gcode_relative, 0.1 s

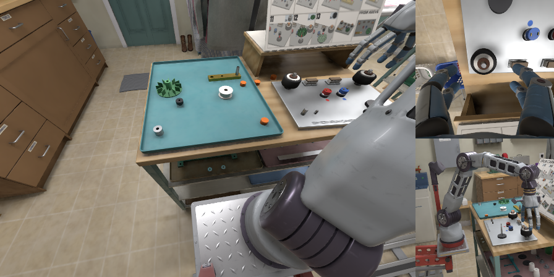R 713 -448 84, -1 1 -100, 7 100 0, 100, tips 18 -58 148, 18 59 148, -18 58 148, -18 -59 148. Base. Camera 318 179 317, 57 -9 -81, -16 -99 0

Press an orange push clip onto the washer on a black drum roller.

G91 G1 X0.0 Y0.0 Z0.0 A0.0 B0.0 C0.0 S126.1
M100 (index) 0.0 1.8 -0.8
M100 (middle) 0.0 2.0 -0.3
M100 (ring) 0.0 -2.2 -0.3
